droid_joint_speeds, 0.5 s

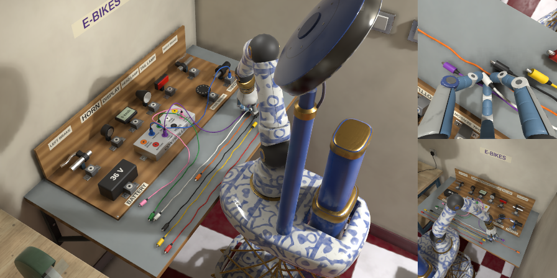R joints 39 23 -6 124 -24 24 -111, 328 -328 19, -1 -28 -96, 3 96 -28, 14, tips 0 -18 146, 11 7 146, -11 6 146. Torso joints 505. Base. Camera -337 1016 1387, 38 -58 -72, -84 -54 -1

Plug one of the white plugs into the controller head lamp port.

[0.01, -0.02, 0.01, -0.01, 0.01, 0.02, -0.02, 1.00, 0.000, 0.002, -0.002, -0.001, -0.002, -0.002, 0.002, 0.000, -0.002, 0.000, 0.000, 0.000, 0.000]
